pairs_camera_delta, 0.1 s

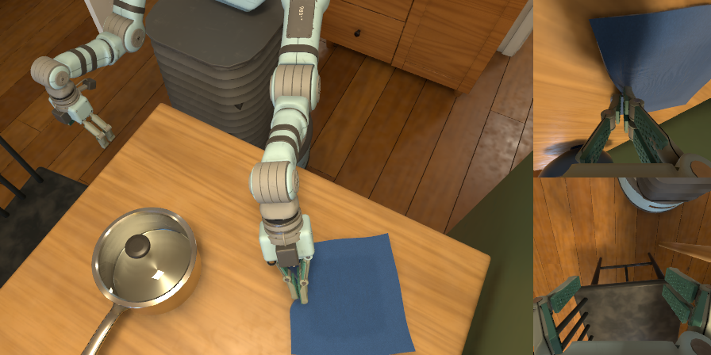R -483 -123 1132, 1 48 88, 87 42 -24, 120. L 57 199 742, 20 83 51, 98 -15 -13, 3. Camera 1535, -1 -48 -88

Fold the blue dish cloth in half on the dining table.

R: position x=+0 y=+0 z=+0 | L: position x=+16 y=-6 z=-9 rotation rx=+0.0 ry=-0.6 rz=+0.3 grip=+2
